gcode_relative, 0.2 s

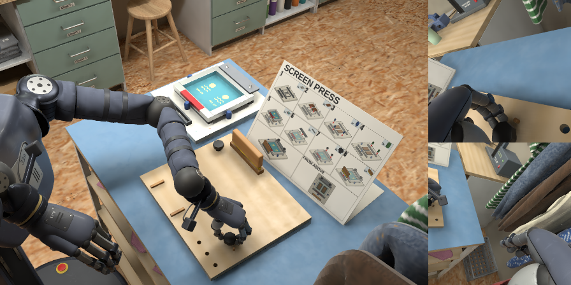R 362 -201 1199, 0 0 -100, 100 0 0, 96, tips 15 -12 123, 21 106 124, 4 106 125, -13 107 122, -28 104 102. L 606 50 901, 0 0 -100, -100 1 0, 30, tips 15 -24 124, 24 -70 125, 6 -69 125, -10 -40 65, -21 -39 59. Base. Camera 659 -585 1933, -10 68 -72, 99 15 0

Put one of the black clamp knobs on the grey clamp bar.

T2 G91 G1 X0.0 Y0.0 Z0.0 A0.0 B0.0 C0.0 S13.9
T2 M100 (thumb) -0.1 -5.4 -1.1
T2 M100 (index) -1.0 2.7 0.0
T2 M100 (middle) 0.0 2.6 -0.2
T2 M100 (ring) 0.0 0.0 -1.5
T2 M100 (little) 1.0 0.0 -0.1
